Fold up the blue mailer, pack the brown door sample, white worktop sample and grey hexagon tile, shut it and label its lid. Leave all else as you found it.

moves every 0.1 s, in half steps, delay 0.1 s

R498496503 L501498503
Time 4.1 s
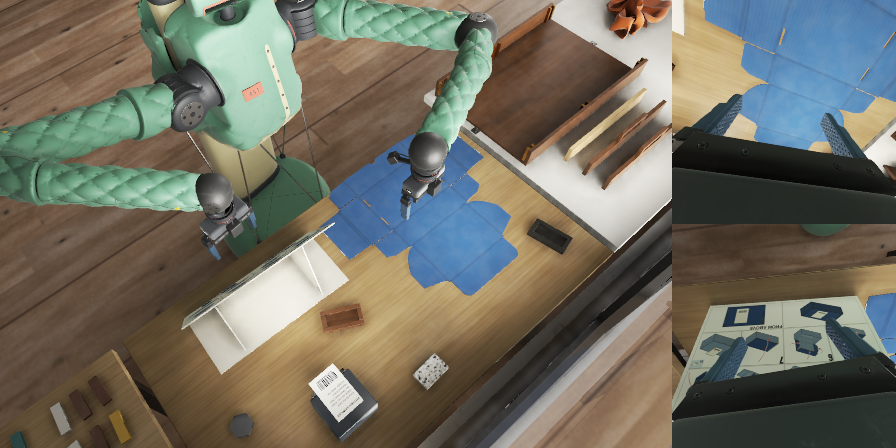C560 R418785402500600500569500572110e294707412 L537792431500600500569500573110e582754547

L499496502
R501490503e511488492 L498490503e498498492
R501482503e513480493 L498482503e498490492
R498474503e511472492 L500474504e498482492
R498470503e511470492 L501470503e498478492
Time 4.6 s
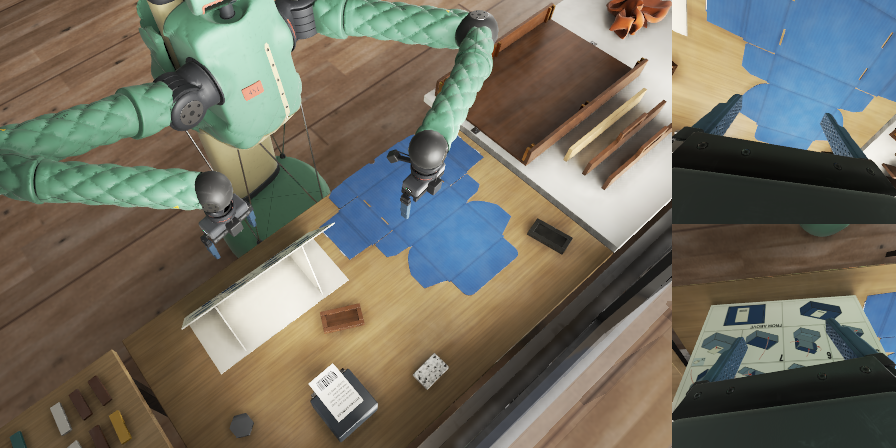C560 R418783402500600500569500572110e294705412 L537790431500600500569500572110e582753547

R499462502e511462492 L501462503e498470492
R499458502e513456493 L499458502e498466492
R501450503e512450495 L499450502e496460491
R500446504e511452497 L498446503e496460491
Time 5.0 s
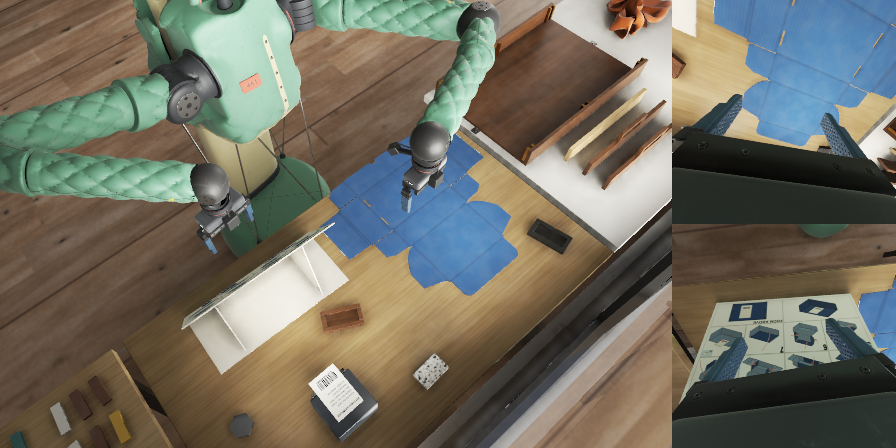C560 R418775402500600500569500572110e294698412 L537782431500600500569500572110e582745547

R498450503e509456496 L500452504e498464492
R498452503e510454494 L501454503e498464492
R498458503e511456492 L501458503e498466492
R501456503e511454492 L501456503e498464492
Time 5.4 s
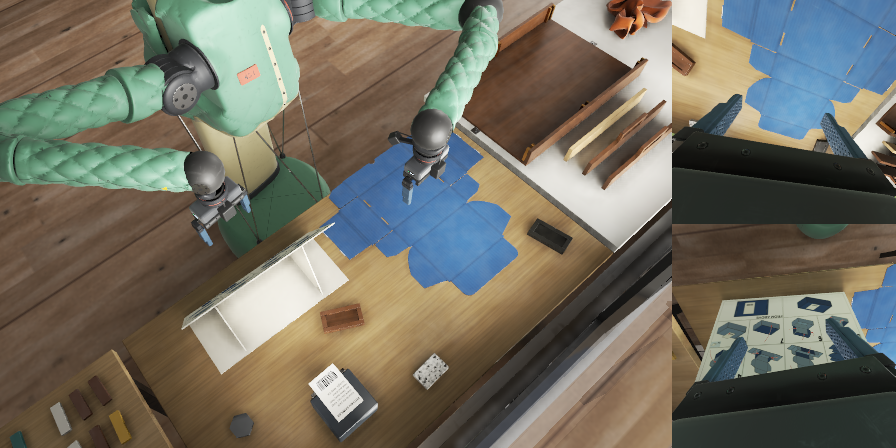C560 R418765402500600500569500572110e294690412 L537772431500600500569500572110e582736547

R501456503e513456493 L500458504e498466492
R498458503e513458493 L498458503e496466491
R498458503e511456492 L498458503e497466489
R498456503e511454492 L499456502e496464491
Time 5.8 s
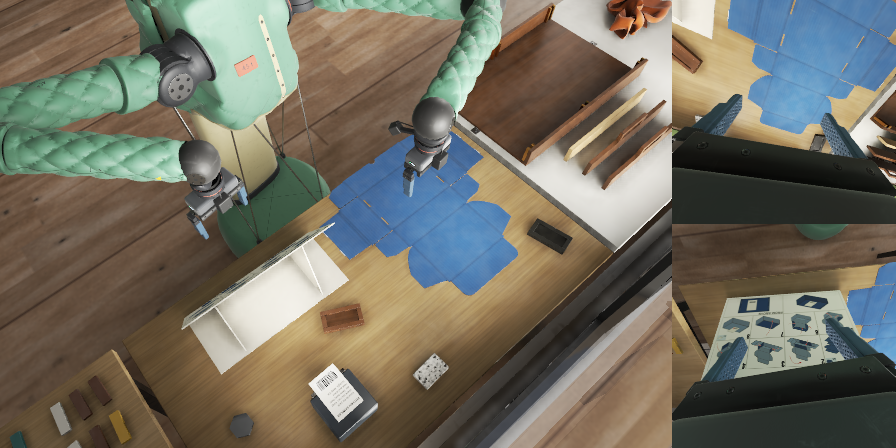C560 R418756402500600500569500572110e294681412 L537764431500600500569500572110e582728547

R501456503e514452492 L501456503e498462492
R500454504e513454493 L500454504e498464492
R500454504e513454493 L500456504e498466492
R498456503e511456492 L501458503e497466489
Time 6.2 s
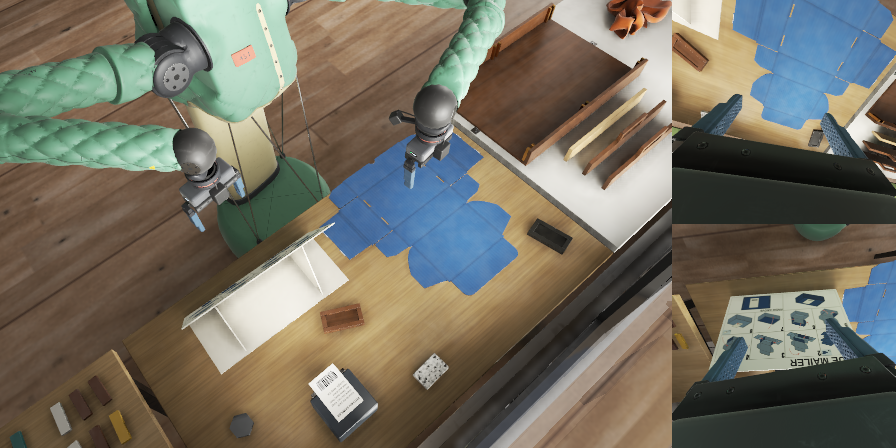C560 R418747402500600500569500572110e294672412 L537755431500600500569500572110e582719547

R499458502e512454491 L501458503e497464489
R499454502e513452493 L498454503e496460491
R498458503e513454493 L498458503e496464491
R500454504e513454493 L500454504e496464491
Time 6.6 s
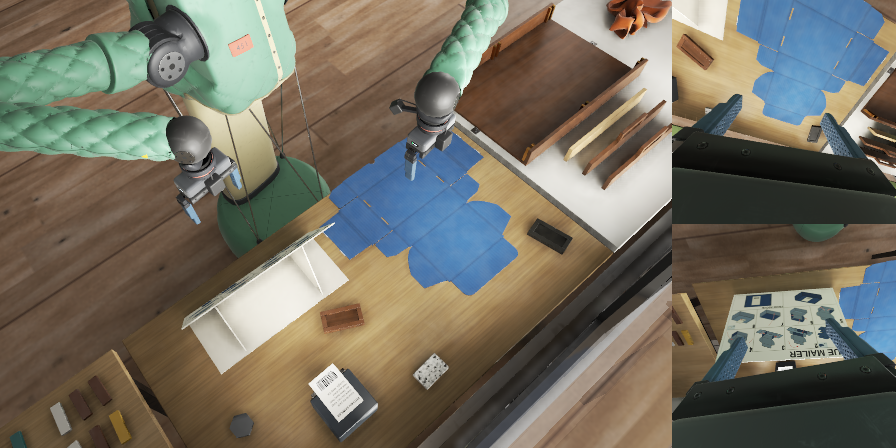C560 R418738402500600500569500572110e294663412 L537746431500600500569500572110e582710547

R500458504e514456492 L501458503e497466489
R500458504e514456492 L501458503e497466489
R498460503e511456492 L500460504e497468489
R498454503e513454493 L500454504e497464489
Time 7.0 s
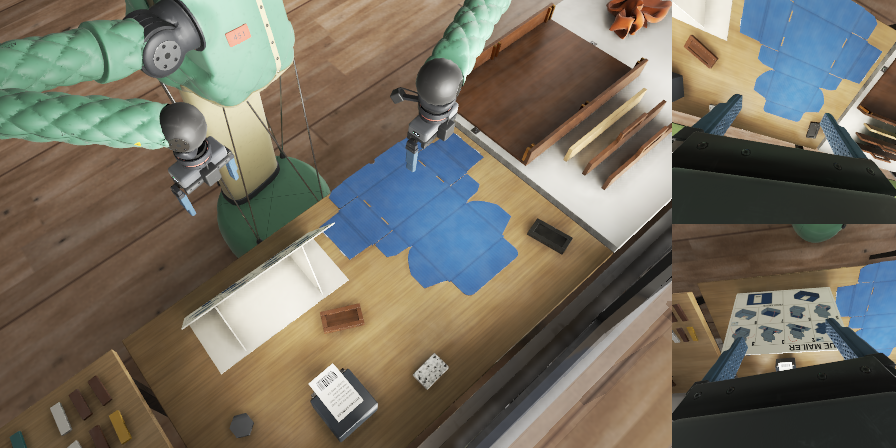C560 R418729402500600500569500572110e294653412 L537737431500600500569500572110e582699548

R498454503e513452493 L498454503e497462489
R500454504e514452492 L498454503e497462489
R500452504e514452492 L501452503e497462489
R500454504e514452492 L501456503e497462489
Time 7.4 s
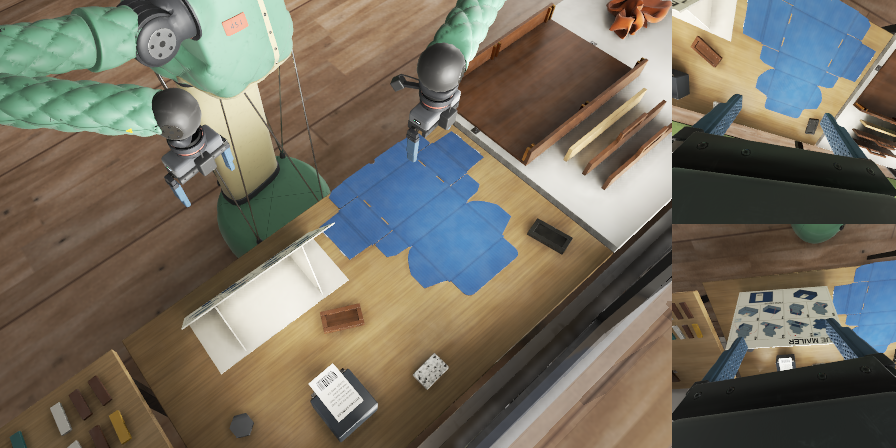C560 R418721402500600500569500573110e294646412 L537728431500600500569500572110e582693548

R498456503e514454492 L500458504e497464489
R499452502e513452493 L500454504e497462489
R499454502e513452493 L500454504e497462489
R500456504e514454492 L500456504e497464489
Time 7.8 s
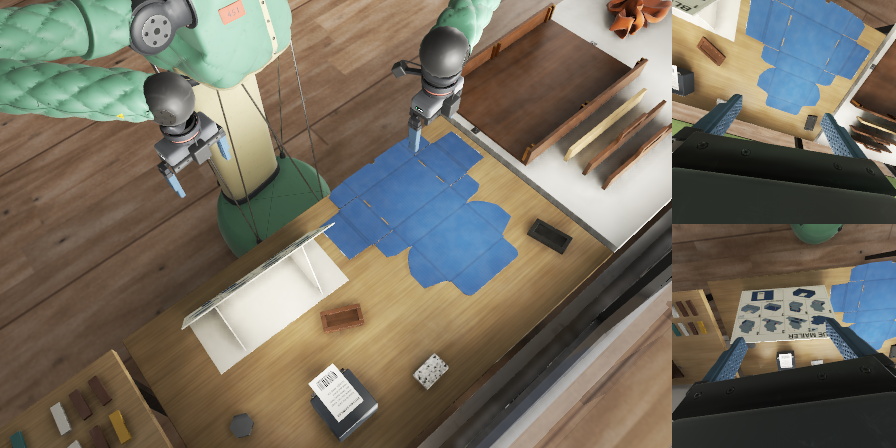C560 R418711402500600500569500572110e294635412 L537718431500600500569500572110e582681548

R499456506e514454492 L500456504e497466489
R498454503e514452492 L501454503e497462489
R498456503e514452492 L500456504e497462489
R500452504e514450492 L498454503e497460489
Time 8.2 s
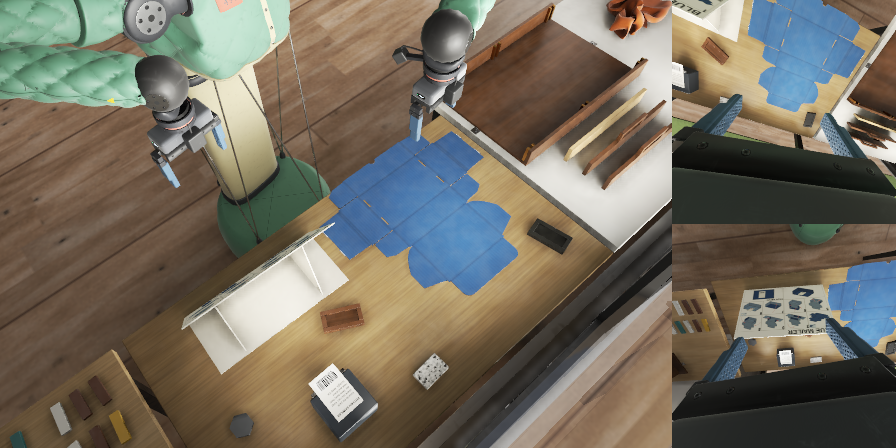C560 R418702402500600500569500572110e293626412 L537709431500600500569500572110e582672548

R500454504e514450492 L498454503e495462488
R498456503e514452492 L501456503e497464489
R498460503e515452490 L501460503e497466489
R500470504e515460490 L500470504e497472489
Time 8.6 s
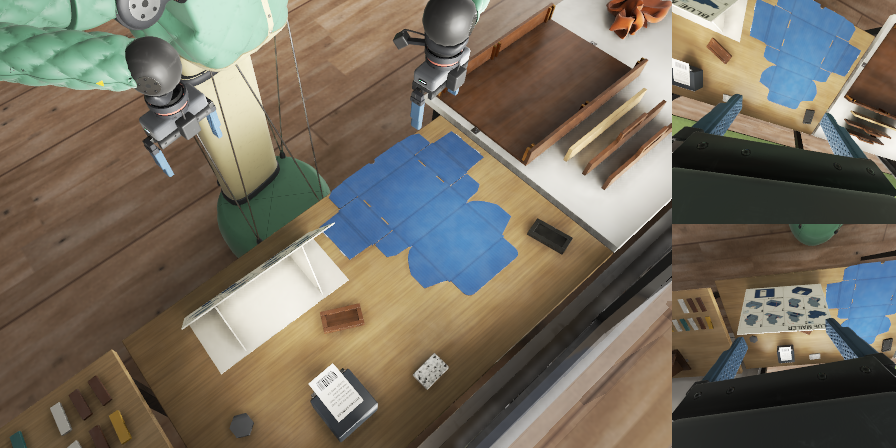C560 R418694402500600500569500572110e294619412 L537702431500600500569500572110e582665548

R500478504e515470490 L500478504e497482489
R500482504e514480492 L500484504e497492489
hold
R498494503 L500494504
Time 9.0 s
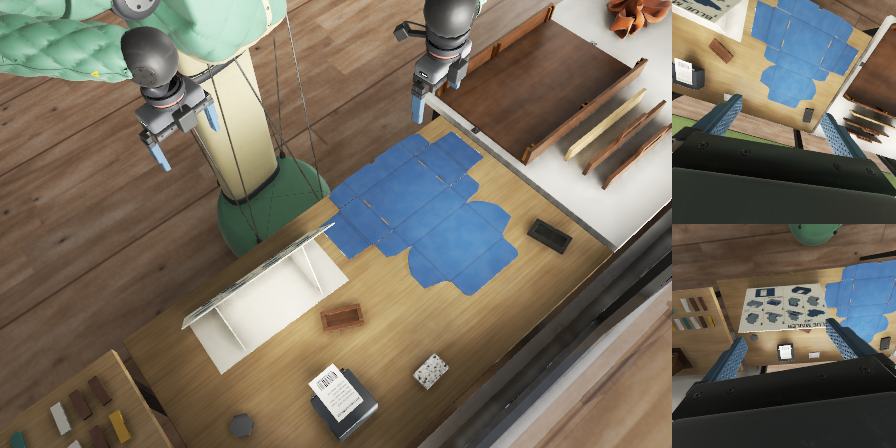C560 R419691402500600500569500572110e294613412 L537698431500600500569500572110e582660548

hold
hold
hold
B501500498
B505502492
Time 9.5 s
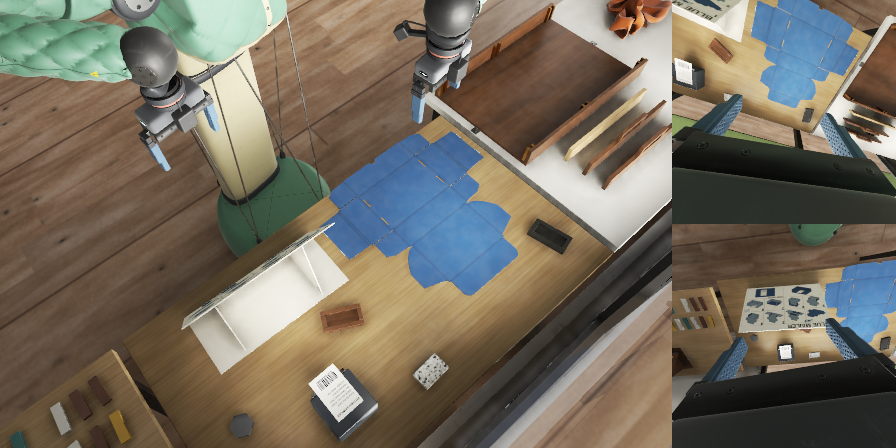C560 R418691402500600500569500572110e293613412 L537698431500600500569500572110e583660547

B512505483
B520507474
B525508468
B527510463
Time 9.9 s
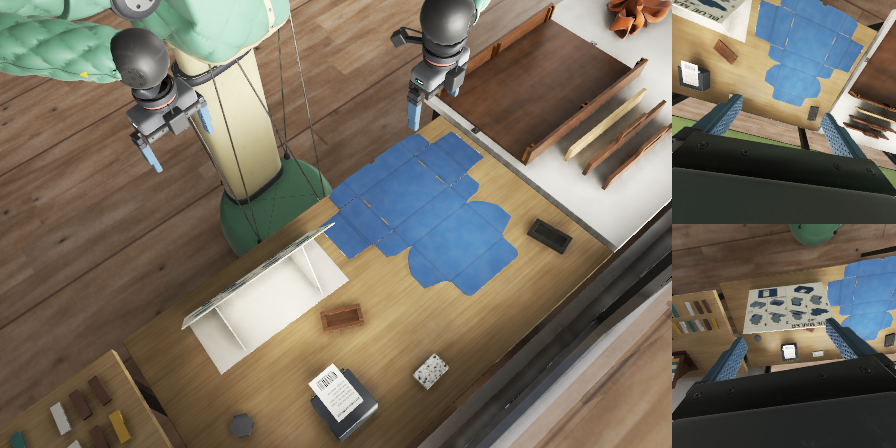C560 R415690400500600500572500569110e292613415 L534697423500600500572500569110e586660537

B528510462
B528509462
B524508468
B519507474
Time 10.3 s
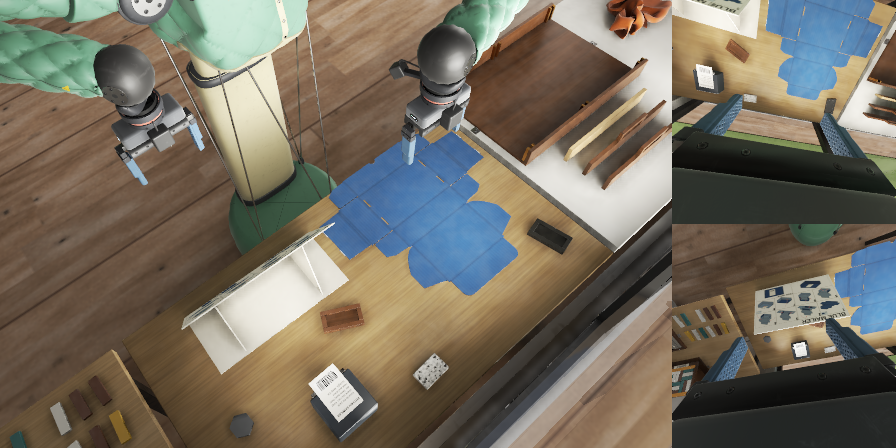C560 R409691392500600501580500560110e286614424 L530698401500600501580500560110e595660506

B511504485
hold
hold
L501496504
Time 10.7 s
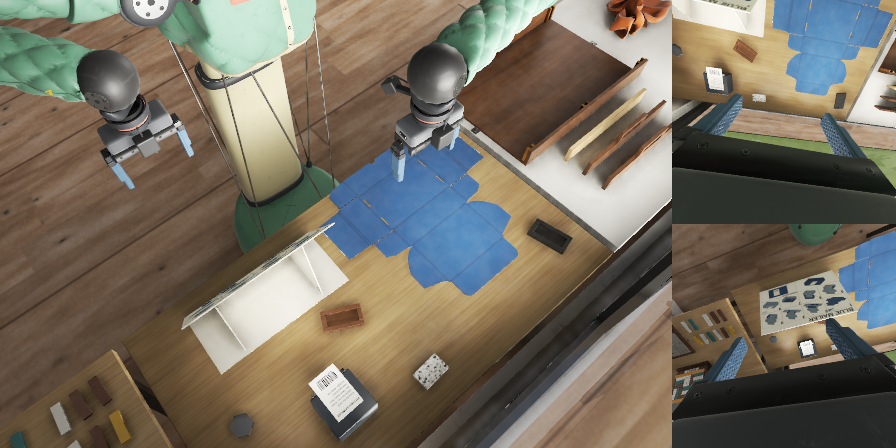C560 R406690391500600500582500557110e285614426 L527698395500600500582500557110e596660500

hold
hold
hold
R501498503 L501498503
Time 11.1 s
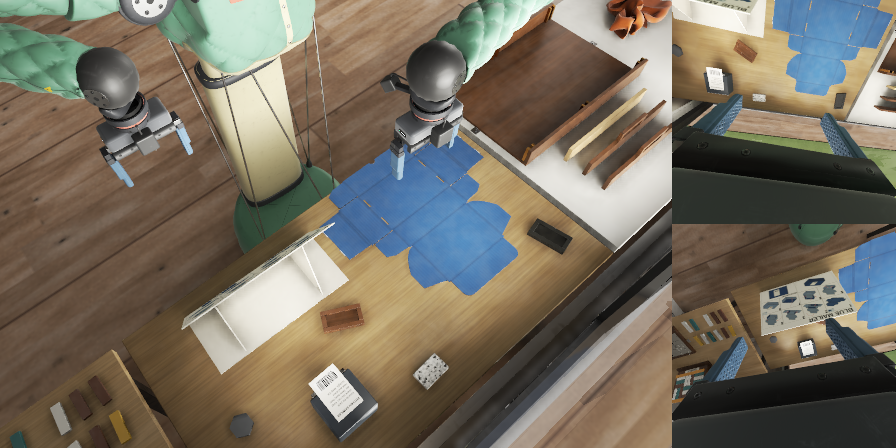C560 R405690391500600500582500557110e286613426 L527698395500600500582500557110e596660500

L496496507499498502500
L491496510498494506500
L486498510498490512500e499508497
L484500510499488516500e503510503
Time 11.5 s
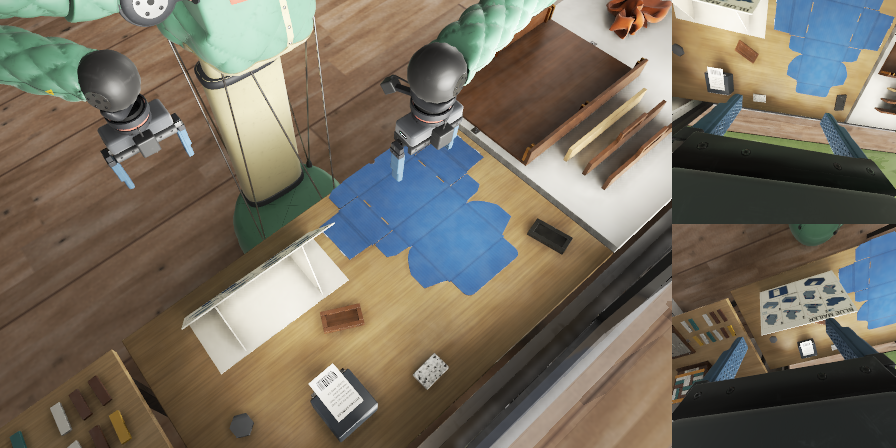C560 R406691391500600500582500557110e285613426 L526698395498600500581501558110e596661500

L481500509498484520500e503514503
L474500509499480525500e503516503
L469502513501476530500e506518508
L464492514502472534500e507518511
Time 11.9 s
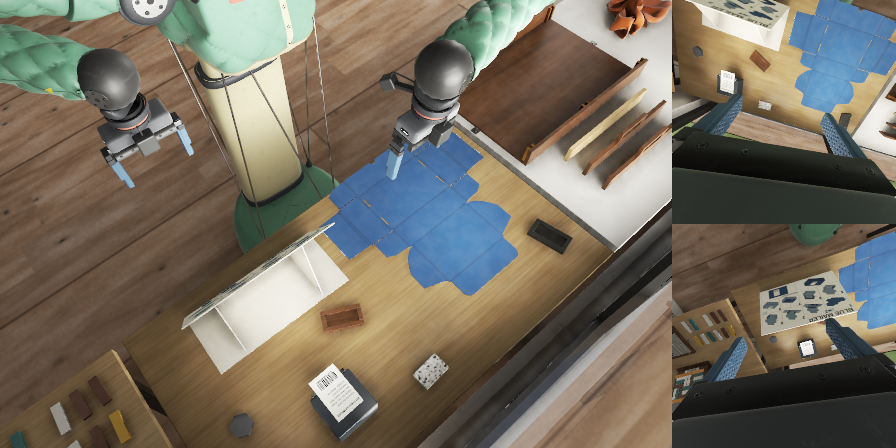C560 R406691391500600500582500557110e285613426 L522699396484599498573513568110e598662503

L462488515505466539500e510520516
L459482517508464542500e511524518
L457474516510460547500e514526523
Re512486487 L458468514514456550500e515528526
